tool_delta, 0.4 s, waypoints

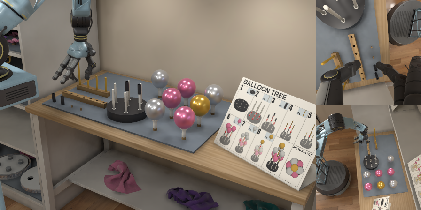R -364 740 1871, -6 100 -5, -72 -8 -69, 42, tips 0 -34 176, 30 120 161, 0 31 178, -30 122 159. Camera 910, 0 43 90, 100 0 0

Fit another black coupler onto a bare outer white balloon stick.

R404549588500503473501t500499500i500501498m500500500r500504496
